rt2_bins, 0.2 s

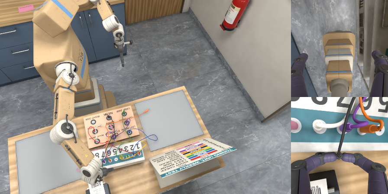R 110 -717 55, 20 20 -96, 98 -2 20, 6, tips 0 -12 130, 0 11 130. L 347 -19 188, 0 0 -100, 0 -100 0, 126, tips 0 75 146, 0 -74 147. Base. Camera 243 -948 1310, 15 46 -88, 97 -25 3

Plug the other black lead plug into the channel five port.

0 128 128 136 128 128 128 255 128 128 128 128 128 128 128 128 128 128 128 128 0 128 128 128 128 128 128 128 128 128
